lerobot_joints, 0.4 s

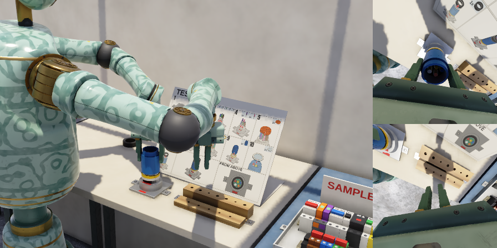R joints 74 62 -78 113 -135 108 -48, 416 -300 156, 0 0 -100, 90 -43 -1, 17. L joints 86 -6 -102 87 111 -93 -10, 358 -103 109, 0 0 -100, 74 -67 0, 58. Torso joints 399. Base. Camera -263 -1272 748, 50 78 -37, 84 -53 2
{"right_j1.pos": 74.5, "right_j2.pos": 62.0, "right_j3.pos": -77.7, "right_j4.pos": 113.2, "right_j5.pos": -134.6, "right_j6.pos": 107.6, "right_j7.pos": -48.4, "right_grip.pos": 15, "left_j1.pos": 86.4, "left_j2.pos": -6.1, "left_j3.pos": -102.4, "left_j4.pos": 86.6, "left_j5.pos": 110.6, "left_j6.pos": -93.1, "left_j7.pos": -9.9, "left_grip.pos": 53, "t1.pos": 398.9, "forward.pos": 0.0, "left.pos": 0.0, "turn_left.pos": 0.0}

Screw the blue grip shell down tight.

{"right_j1.pos": 74.5, "right_j2.pos": 61.9, "right_j3.pos": -77.7, "right_j4.pos": 113.1, "right_j5.pos": -134.6, "right_j6.pos": 107.7, "right_j7.pos": -48.5, "right_grip.pos": 15, "left_j1.pos": 81.3, "left_j2.pos": -5.2, "left_j3.pos": -97.7, "left_j4.pos": 86.5, "left_j5.pos": 107.9, "left_j6.pos": -99.6, "left_j7.pos": -58.9, "left_grip.pos": 44, "t1.pos": 398.7, "forward.pos": 0.0, "left.pos": -0.1, "turn_left.pos": 0.0}
